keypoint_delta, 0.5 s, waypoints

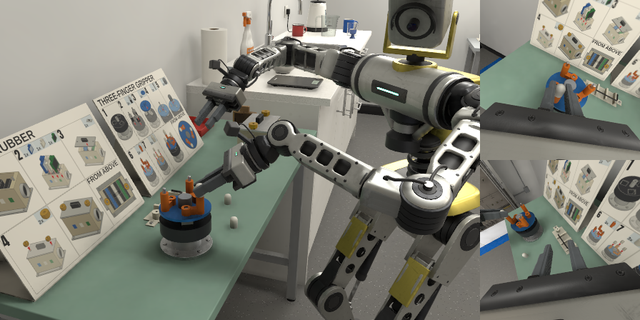R -91 398 1192, -54 57 -62, -75 0 66, 30. L -79 443 886, -84 55 0, -1 0 100, 18. Base. Camera 603, 0 39 92, 100 -1 0

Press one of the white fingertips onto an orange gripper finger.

R500500500 L500500500500500518500500482 B500500500
